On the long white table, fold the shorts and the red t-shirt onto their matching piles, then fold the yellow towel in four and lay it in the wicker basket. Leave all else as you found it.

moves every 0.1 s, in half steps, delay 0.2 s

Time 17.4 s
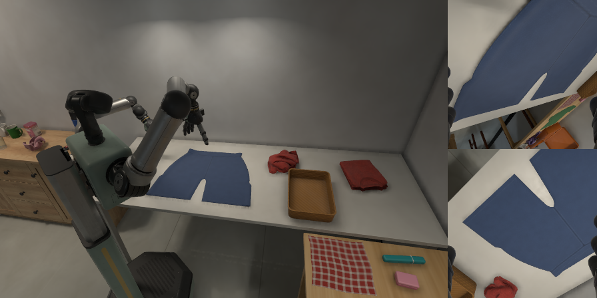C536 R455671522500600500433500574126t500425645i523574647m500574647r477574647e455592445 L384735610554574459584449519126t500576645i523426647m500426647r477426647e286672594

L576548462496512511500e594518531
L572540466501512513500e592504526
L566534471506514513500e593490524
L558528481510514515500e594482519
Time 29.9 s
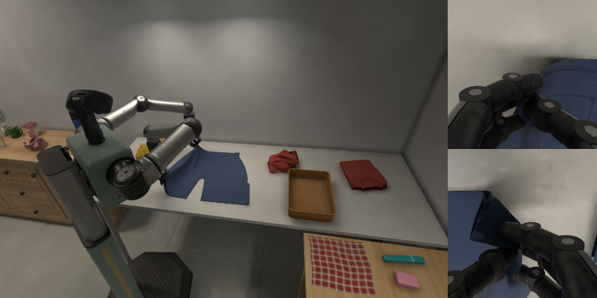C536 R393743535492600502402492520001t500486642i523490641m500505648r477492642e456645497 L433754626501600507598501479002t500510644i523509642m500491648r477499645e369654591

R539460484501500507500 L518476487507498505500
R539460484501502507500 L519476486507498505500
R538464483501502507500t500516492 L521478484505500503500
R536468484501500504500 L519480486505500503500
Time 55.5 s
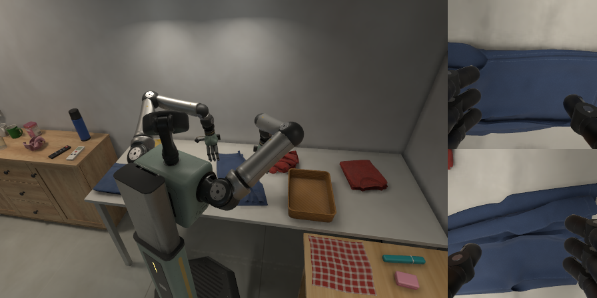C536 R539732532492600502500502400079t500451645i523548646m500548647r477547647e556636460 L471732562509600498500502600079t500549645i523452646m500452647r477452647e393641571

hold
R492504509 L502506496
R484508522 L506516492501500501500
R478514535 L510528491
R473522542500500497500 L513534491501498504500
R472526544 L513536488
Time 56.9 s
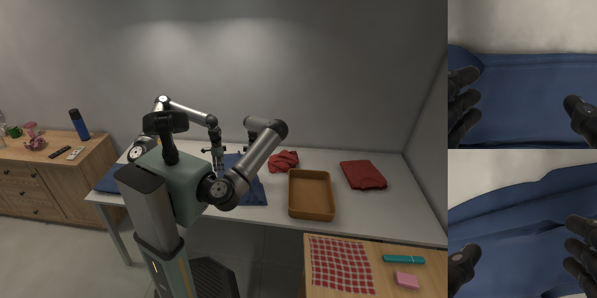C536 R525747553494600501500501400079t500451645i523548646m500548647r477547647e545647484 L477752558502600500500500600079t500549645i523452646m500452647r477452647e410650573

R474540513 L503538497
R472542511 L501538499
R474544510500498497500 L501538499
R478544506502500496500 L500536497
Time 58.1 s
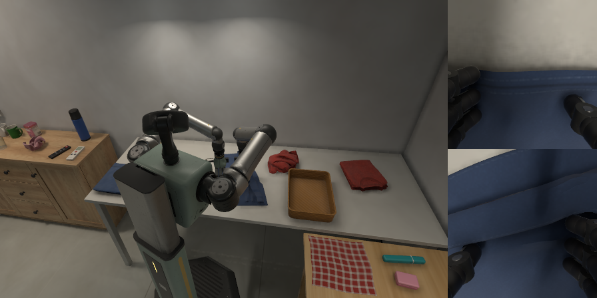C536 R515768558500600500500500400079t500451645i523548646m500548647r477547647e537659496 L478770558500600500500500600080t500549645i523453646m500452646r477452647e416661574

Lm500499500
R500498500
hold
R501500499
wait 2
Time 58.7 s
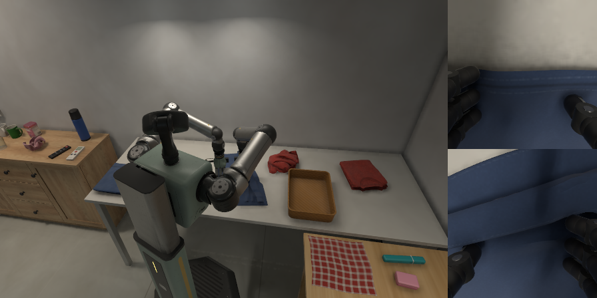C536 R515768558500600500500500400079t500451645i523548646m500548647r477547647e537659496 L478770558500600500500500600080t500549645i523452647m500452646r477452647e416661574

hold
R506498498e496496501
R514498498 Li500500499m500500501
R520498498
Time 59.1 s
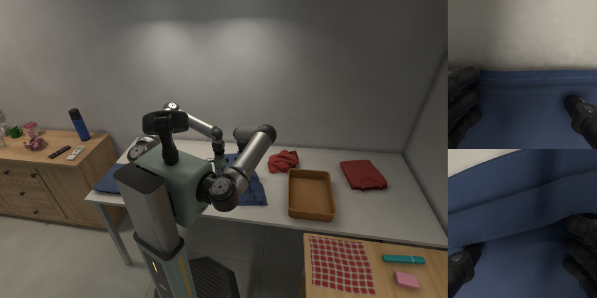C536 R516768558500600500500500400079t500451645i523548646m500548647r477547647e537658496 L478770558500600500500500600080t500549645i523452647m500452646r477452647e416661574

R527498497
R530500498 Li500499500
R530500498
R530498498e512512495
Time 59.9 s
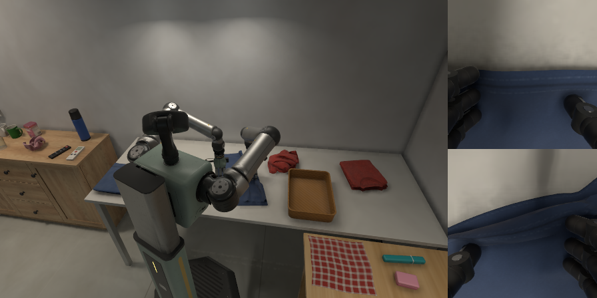C536 R528768558500600500500500400079t500451645i523548646m500548647r477547647e542660493 L478770558500600500500500600080t500549645i523452646m500452647r477452647e416661574

R524498497 L499500499501500499500
R520500498 Lm500499500
R514500498
R509500498 Lm500500499
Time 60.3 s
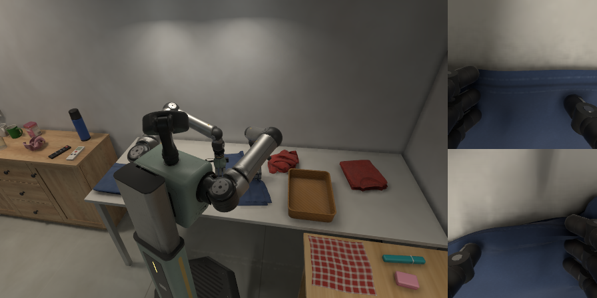C536 R533768558500600500500500400079t500451645i523548646m500548647r477547647e543660491 L478770558500600500500500600080t500549645i523451647m500452647r477452647e416661574

hold
Li500501500
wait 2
Lm500500501
R499492499
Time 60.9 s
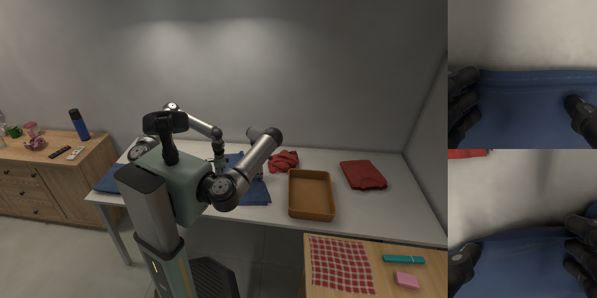C536 R534768558500600500500500400079t500451645i523548646m500548647r477547647e543661491 L478770558500600500500500600080t500549645i523452647m500452646r477452647e416661574

R497484497
R495478497
R492478499 Li500500499
R482484500
R469494498
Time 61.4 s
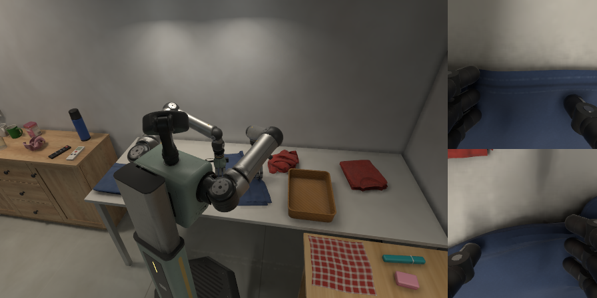C536 R534765558500600500500500400079t500451645i523548646m500548647r477547647e543658491 L478770558500600500500500600080t500549645i523452647m500452647r477452647e416661574

R466502498 Li500499500
R473506497
R485512498 L500502497
R493520498
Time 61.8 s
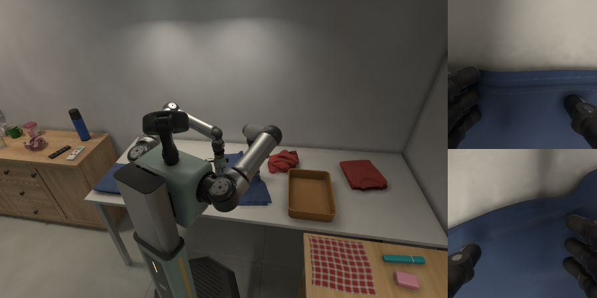C536 R528764558500600500500500400079t500451645i523548646m500548647r477547647e542658492 L478770558500600500500500600080t500549645i523452646m500452647r477452647e416661574

R497526500 Li500499501
R499524499
R499516499 L499502499
hold
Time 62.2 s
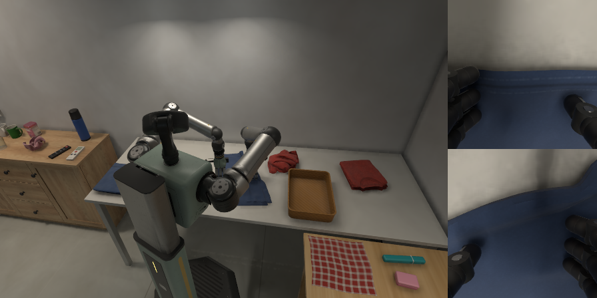C536 R526769558500600500500500400079t500451645i523548646m500548647r477547647e541662493 L478770558500600500500500600080t500549645i523452646m500452647r477452647e416661574

hold
Rt500505500i500496500m500496500r500497500 Lt500497500i500503500m500503500r500503500
Rt500506500i500495500m500495500r500496500 Lt500495500i500504500m500505500r500505500
Ri500495500m500495500r500496500 Li500504500m500505500
Rt500504500i500494500m500495500r500495500 Li500505500m500505500r500505500
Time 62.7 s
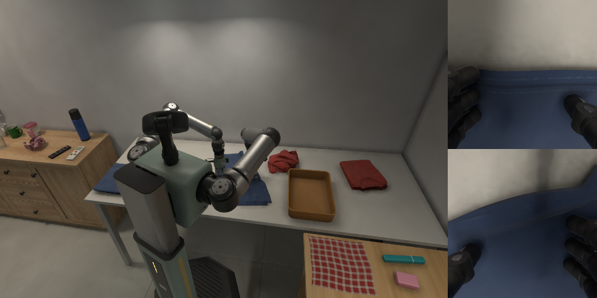C536 R526769558500600500500500400078t500452645i523547646m500547646r477547647e541662493 L478770558500600500500500600078t500548645i523453647m500453646r477453647e416661574

Rm500495500r500495500 Li500505500m500505500r500505500
R500506497i500495500m500495500r500495500 Lt500497500i500505500m500506500r500505500
Rt500504500i500495500m500495500r500495500 Lt500496500i500505500r500505500
Rt500505500i500495500m500495500r500495500 Lt500495500i500505500m500505501r500505500
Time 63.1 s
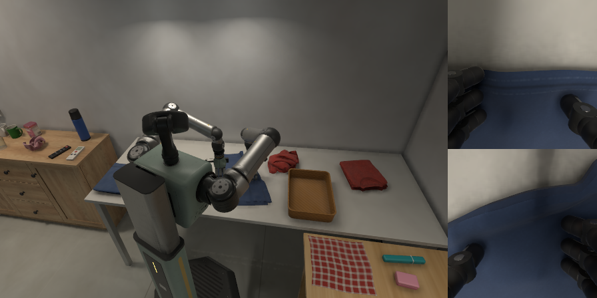C536 R526769558500600500500500400072t500454645i523543646m500543646r477544647e541662493 L478770558500600500500500600072t500546645i523457647m500456646r477459647e416661574

Ri500495500m500495500r500495500 Lt500495500i500505500m500505501r500505500
Rt500505500i500495500m500495500r500495500 Lt500495500i500505500m500505500r500505500
Rt500505500i500495500m500495500r500495500 Lt500495500i500505500m500505500r500505500
Rt500505500i500495500m500495500r500495500 Lt500495500i500505500m500505500r500505500
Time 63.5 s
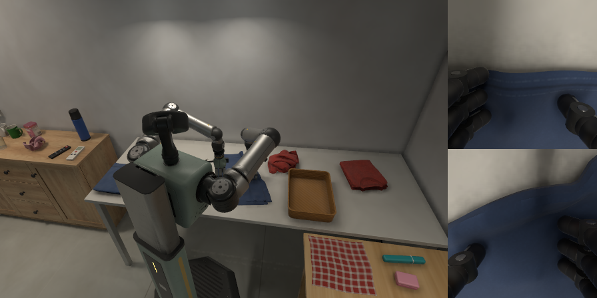C536 R526769558500600500500500400067t500456645i523540646m500540646r477541646e541662493 L478770558500600500500500600065t500542645i523462647m500460647r477463647e416661574

Rt500505500i500495500m500495500r500495500 Lt500495500i500505500m500505500r500505500
Rt500505500m500495500r500495500 Lt500495500i500505500m500505500r500505500
Rt500505500i500495500m500495500r500495500 Lt500495500i500505500m500505500r500505500
Rt500505500m500495500r500495500 Lt500495500i500505500r500505500
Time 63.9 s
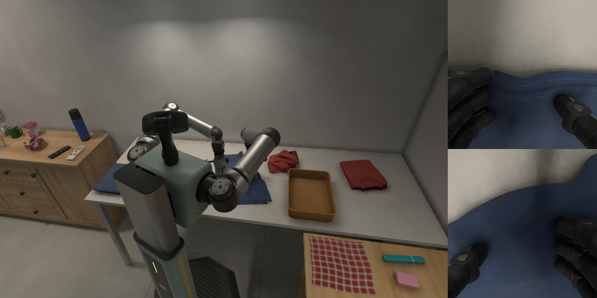C536 R526769558500600500500500400061t500458645i523537646m500537646r477538646e541662493 L478770558500600500500500600057t500538645i523466647m500464646r477468647e416661574

Rt500505500i500495500m500495500r500495500 Lt500495500i500505500m500505501r500506500
Rt500505500m500495500r500495500 Lt500495500i500505500r500506500
Rt500505500i500495500m500495500r500495500 Lt500494500i500505500m500505501r500506500
Rt500505500m500495500r500495500 Lt500494500i500506500m500505500r500506500
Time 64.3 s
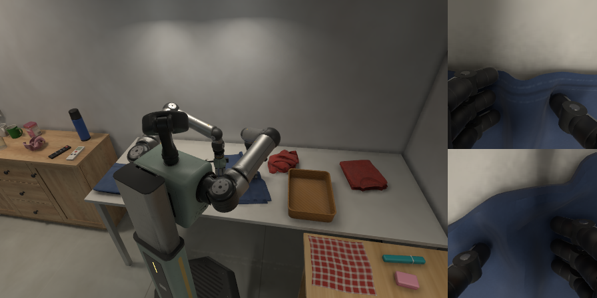C536 R526769558500600500500500400055t500461645i523533646m500533646r477534646e541662493 L478770558500600500500500600049t500535645i523470647m500468647r477473647e416661574

Rt500505500i500495500m500495500r500495500 Lt500494500i500506500m500506500r500506500
Rt500505500m500495500r500495500 Lt500494500i500506500m500506500r500506500
Rt500505500i500496500m500495500r500495500 Lt500494500i500506500m500506500r500507500
Rt500505500i500496500m500495500r500495500 Lt500493500i500506500m500505500r500507500
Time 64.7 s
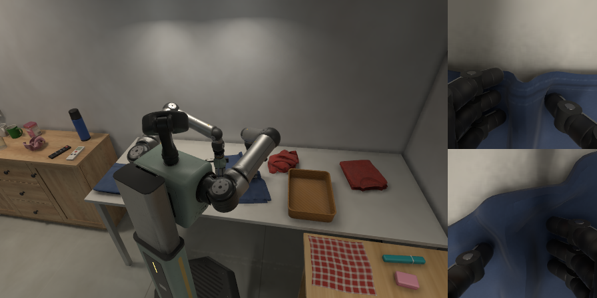C536 R526769558500600500500500400048t500463645i523529646m500530646r477530646e541662493 L478770558500600500500500600039t500530646i523475647m500474647r477479647e416661574

Rt500505500i500496500m500495500r500495500 Lt500493499i500506500m500505500r500507499
Rt500506499i500496500m500495500r500495500 Lt500493499i500506500m500505500r500507499
Ri500496500m500495500r500495500 Lt500493499i500506499m500505500r500507499
Rt500505500i500496500m500495500r500495500 Li500506499m500505500
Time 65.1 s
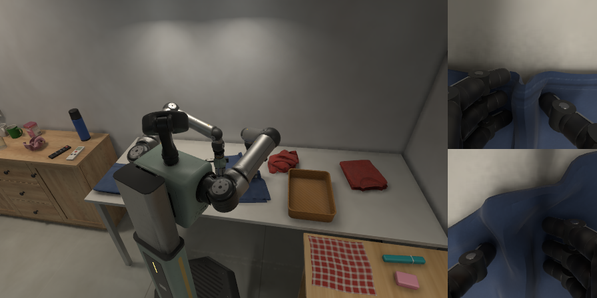C536 R526769558500600500500500400041t500466645i523526646m500525646r477526646e541662493 L478770558500600500500500600027t500524645i523481647m500480647r477486647e416661574

Rt500505500i500496500m500495500r500495500 Lt500494500i500506500m500504501r500506500
Ri500496500m500495500r500495500 Lt500495500i500505500m500504500r500505500
Rt500505500i500496500m500495500r500495500 Lt500494500i500505500m500505500r500506500
Rt500505500i500496500m500495500r500495500 Lt500494500i500506500m500505500r500507500
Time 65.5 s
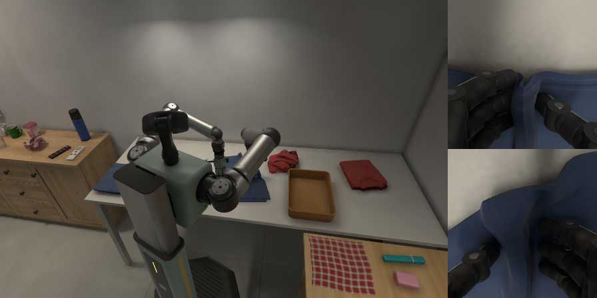C536 R526769558500600500500500400033t500470645i523522646m500521647r477521646e541662493 L478770558500600500500500600017t500519645i523487647m500485647r477491647e416661574

Rt500505500i500496501m500495500r500495500 Lt500493499i500505500m500505500r500507499
R500506497t500505500i500496501m500495500r500495500 Lt500498499i500506500m500506500
Rt500505500i500496500m500495500r500495500 Li500506499m500506499
Rt500505500i500495500m500495500r500495500 Li500507499m500507499
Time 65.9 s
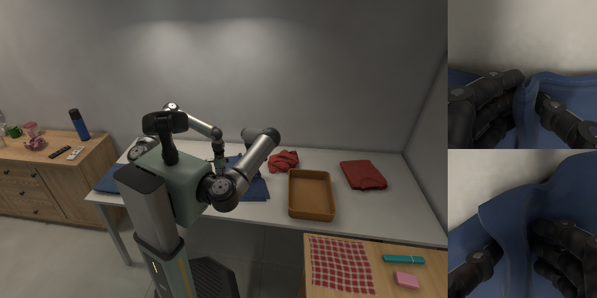C536 R526769558500600500500500400025t500474645i523517646m500516647r477517647e541662493 L478770558500600500500500600011t500517646i523492647m500488647r477496648e416661574

Rt500506500i500495500m500495500r500495500 Li500506499m500507499
Rt500506500i500495500m500494500r500495500 Lm500507499
Rt500506500i500495500m500494500r500494500 Lt500492497i500504498m500504498r500505498
Rt500501500i500495500m500494500r500494500 Lt500483493i500508496m500508496r500509496
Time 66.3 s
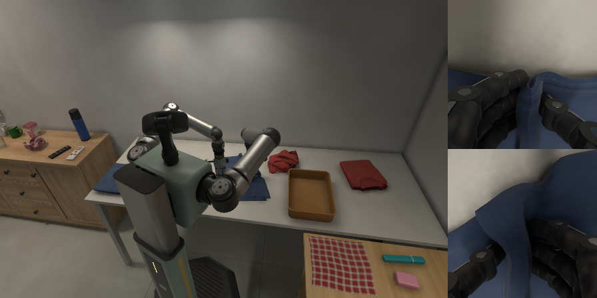C536 R526769558500600500500500400018t500477646i523512647m500512647r477512647e541662493 L478770558500600500500500600009t500519646i523497648m500492648r477497648e416661574

Rt500501499i500495500m500493499r500494499 Lt500475489i500512494m500512494r500513494
Ri500494500m500493499r500493499 Lt500474488i500512494m500513494r500514493
Rt500501499i500494499m500493499 Lt500475488
Ri500494499m500498499r500494499 Li500511494
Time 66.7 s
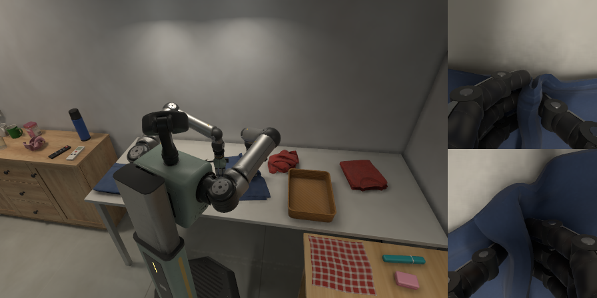C536 R526769558500600500500500400013t500477646i523508647m500508647r477508647e541662493 L478770558500600500500500600006t500516645i523499646m500493647r477499647e416661574

Rt500505499i500498499m500497499r500497499
Rt500514495i500494497m500493497r500494497
Rt500522491i500490495m500488495r500490495
Rt500524490i500489495m500487494r500489494
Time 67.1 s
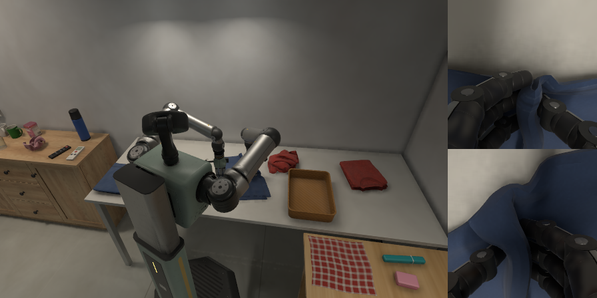C536 R526769558500600500500500400010t500478645i523504646m500505647r477504647e541662493 L478770558500600501500499600006t500516645i523500646m500492647r477500646e416661574

hold
Rr500490495
hold
hold
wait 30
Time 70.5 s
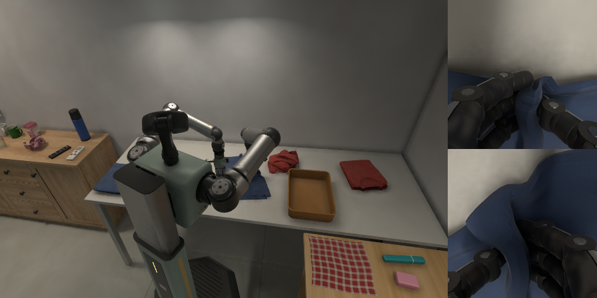C536 R526769558500600500500500400006t500481644i523501645m500505647r477502645e541662493 L478770558500600501500499600006t500515645i523501645m500491647r477500646e416661574

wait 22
R500502497 L499498499
R500498497 L499492499
R501492499m500487494 L499488499
R501488499 L499484499
R500482497 L499482499e502486496
R500478497 L497480497
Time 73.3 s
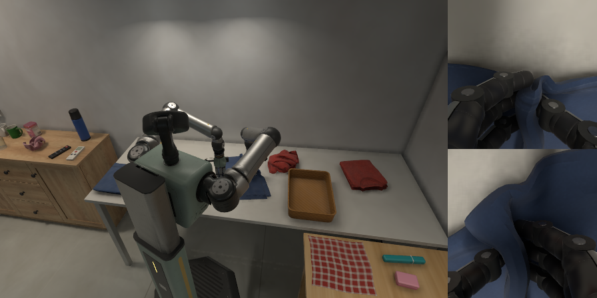C536 R526768558500600500500500400006t500481644i523500645m500505647r477502645e541661493 L479768558500600500500500600006t500514645i523501645m500491647r477500646e415660574

R500474497 L497474497
R500470497 L499470499
R501462499 L499462499
R501454499 L499454499
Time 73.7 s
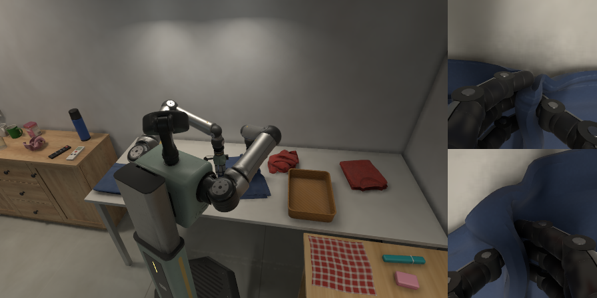C536 R526763558500600500500500400006t500481644i523500645m500505647r477502645e542658492 L478763558500600500500500600006t500514645i523501645m500491647r477500646e414656573

R501450499 L497450497
R500448497 L496450498
R501450499 L497450497
R503450497 L497450497e494470490
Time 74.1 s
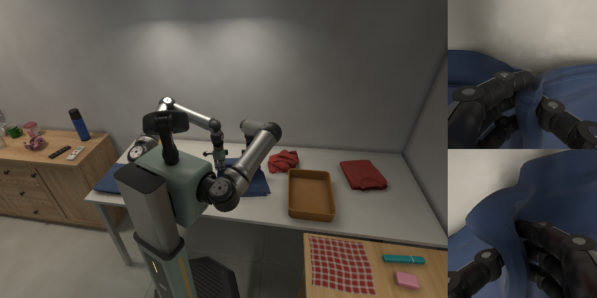C536 R526752558500600500501500400006t500481644i523500645m500505647r477502645e541652490 L478753558500600500500500600006t500514645i523501645m500491647r477500646e411651572

R503450497 L497450497
R503448497 L497450497
R501448499 L497450497
R501450499 L496452498
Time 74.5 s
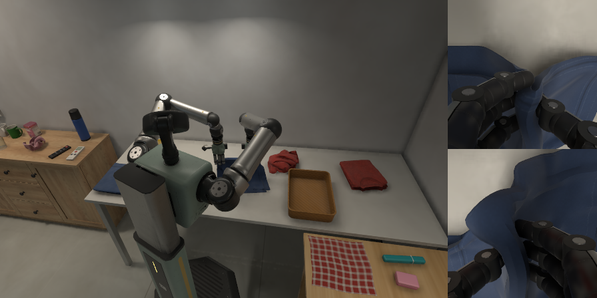C536 R527742558500600500501500400006t500481644i523500645m500505647r477502645e540646487 L478742558501600500500500600006t500514645i523501645m500491647r477500646e409644570

R503460497 L497460500e495474488
R503472497 L497472500e499474487
R503484497 L499484499e501484492
L497494497
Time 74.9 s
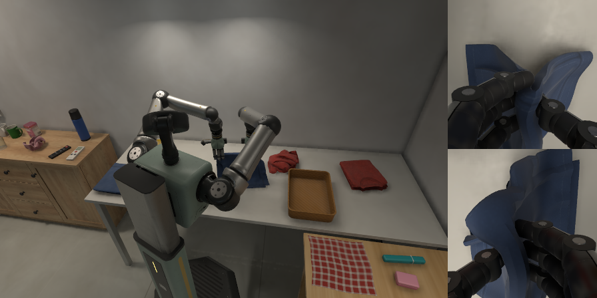C536 R526733558500600500501500400006t500481644i523500645m500505647r477502645e539641486 L478734558500600501500499600006t500514645i523501645m500491647r477500646e407639568

hold
hold
R501498499
R503490497e493490504 L497492497e503494500
R503476497e494476502 L497478497e503482500
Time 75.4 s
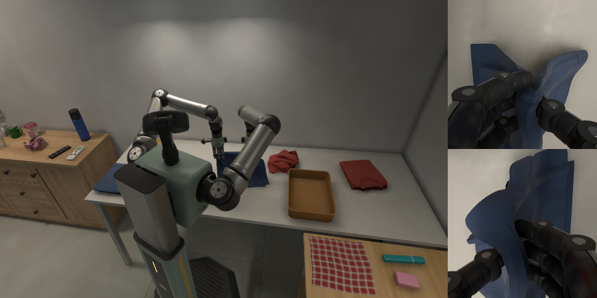C536 R526733558500600500501500400006t500481644i523500645m500505647r477502645e539641486 L478733558500600500500500600006t500514645i523501645m500491647r477500646e407638567

R502462496e497468503 L496464498e503468500
R502454496e497462503 L496454498e500462500
R503452497e497462503 L499454499e503460500
R501454499e497462505 L499456499e503462500
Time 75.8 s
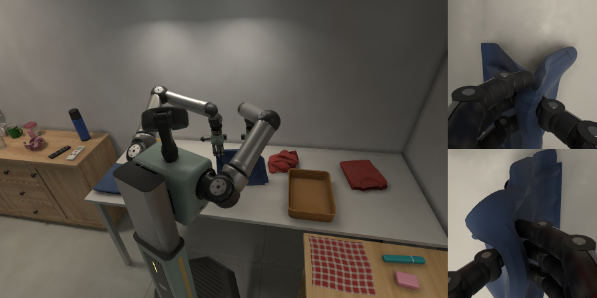C536 R526725558500600500501500400006t500481644i523500645m500505647r477502645e538633486 L478726558500600500500500600006t500514645i523501645m500491647r477500646e407631567

R501458499e497464505 L497458500e503462500
R503464497e498466504 L496462498e503464500
R503462497e498466504 L497462497e504464502
R503460497e500466506 L497462497e504464502
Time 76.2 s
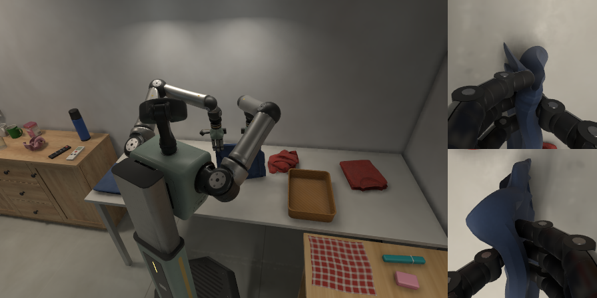C536 R526716558500600500501500400006t500481644i523500645m500505647r477502645e538624486 L478716558500600500500500600006t500514645i523501645m500491647r477500646e407622567

R503458497e498464504 L497460497e504462502
R502458496e498464504 L496460498e503462500
R502462496e498466504 L496460498e503464500
R502462496e498466504 L497462497e503464500
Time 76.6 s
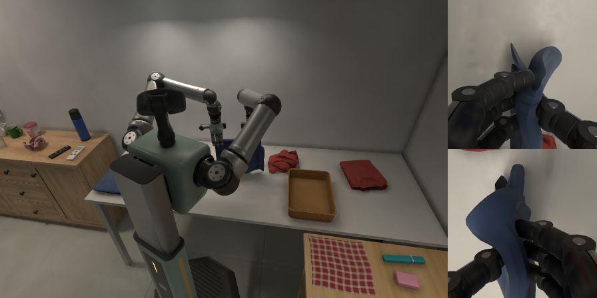C536 R527707558500600500501500400006t500481644i523500645m500505647r477502645e538616486 L478708558500600500500500600006t500514645i523501645m500491647r477500646e407613567

R503464497e500468506 L497466497e504466502
R503474497e501474507 L497474497e507470505
R501488499
L497498500
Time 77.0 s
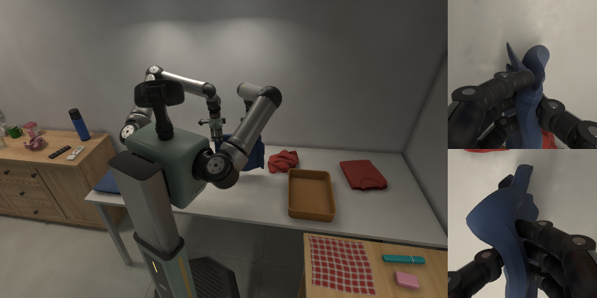C536 R526700558500600500501500400006t500481644i523500645m500505647r477502645e538608486 L478701558500600500500500600006t500514645i523501645m500491647r477500646e407606567

hold
hold
hold
hold
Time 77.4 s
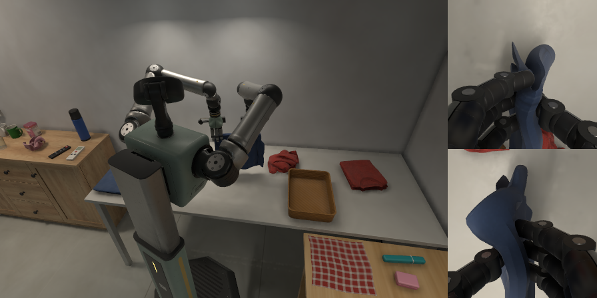C536 R526700558500600500501500400006t500481644i523500645m500505647r477502645e538608486 L478700558500600500500500600006t500514645i523501645m500491647r477500646e407605567

hold
R503498497
hold
hold
